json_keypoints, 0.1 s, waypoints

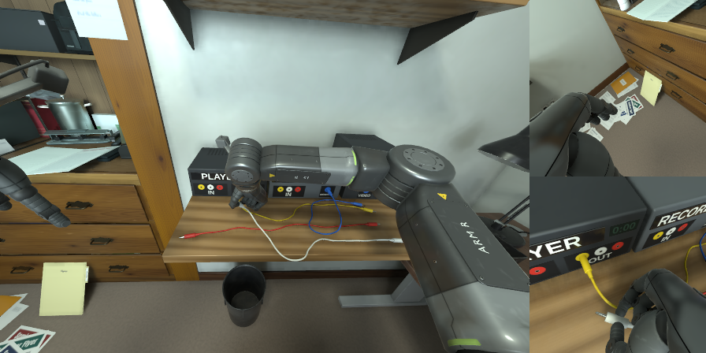R 573 -113 51, 20 41 -89, 44 -85 -29, 0, tips 17 36 106, 19 57 108, 6 45 63, -10 43 55, -22 42 51. L 468 226 204, 15 -9 -98, -50 -86 0, 96, tips 15 12 123, 21 -106 124, 4 -106 125, -13 -107 122, -28 -104 102. Base. Head -20 22. Camera 167 -31 406, 80 -31 -51, -33 -94 6
{"right": {"points": [548.8, -161.6, 158.2, 568.2, -104.0, 54.2, 577.0, -121.2, 48.3], "thumb": [16.6, 35.6, 105.8], "index": [18.5, 56.6, 107.6], "middle": [6.5, 44.9, 62.6], "ring": [-10.1, 42.7, 55.5], "little": [-21.9, 42.0, 50.8]}, "left": {"points": [450.0, 237.1, 322.2, 438.9, 176.1, 204.2, 497.2, 276.4, 203.9], "thumb": [15.1, 12.0, 123.1], "index": [21.1, -105.7, 124.2], "middle": [4.0, -106.2, 125.3], "ring": [-12.5, -106.9, 121.6], "little": [-28.1, -104.4, 102.2]}, "base": [0.0, 0.0, 0.000], "head": [-0.346, 0.383]}

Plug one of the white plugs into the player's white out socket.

{"right": {"points": [555.5, -180.7, 152.7, 578.4, -122.9, 49.5, 584.9, -140.7, 43.0], "thumb": [17.4, 42.6, 102.0], "index": [19.7, 50.3, 104.3], "middle": [6.5, 44.7, 62.7], "ring": [-10.6, 42.3, 55.8], "little": [-21.2, 41.0, 51.9]}, "left": {"points": [450.2, 239.5, 321.5, 438.1, 177.0, 204.4, 496.8, 277.1, 202.4]}, "base": [0.2, 0.0, 0.000]}
